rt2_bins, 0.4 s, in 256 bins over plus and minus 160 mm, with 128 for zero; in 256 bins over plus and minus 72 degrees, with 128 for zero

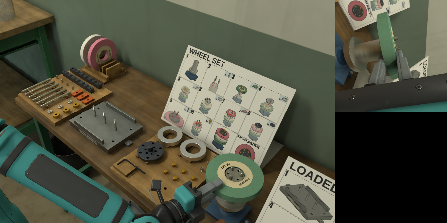R 323 -487 972, 88 -48 -1, 1 0 100, 20. Base. Camera -211 -608 1644, 70 34 -62, 44 -90 0

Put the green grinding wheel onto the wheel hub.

0 128 128 110 128 128 128 254 128 128 128
